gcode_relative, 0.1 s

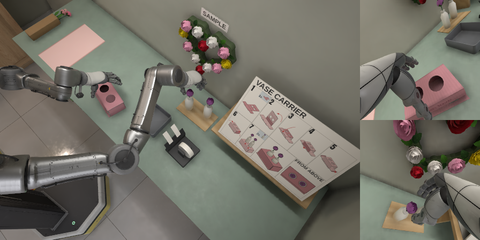R 796 -482 1000, 0 0 -100, 92 -39 0, 55, tips 13 15 134, 25 87 135, 7 87 135, -11 87 131. L 596 -114 905, 3 -1 -100, -93 36 -4, 104, tips 8 19 130, 26 -128 128, 6 -132 132, -14 -129 126. Base. Camera 298 -764 1930, 33 23 -91, 57 -82 0

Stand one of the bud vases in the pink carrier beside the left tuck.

T1 G91 G1 X0.2 Y0.4 Z-11.2 A0.0 B0.0 C0.0 S54.0
T1 M100 (thumb) 0.6 1.8 0.0
T1 M100 (ring) 0.0 -1.1 0.0
T2 G91 G1 X-1.8 Y10.9 Z1.5 A-0.2 B-0.1 C-0.5 S103.2
T2 M100 (index) 0.0 1.3 0.1
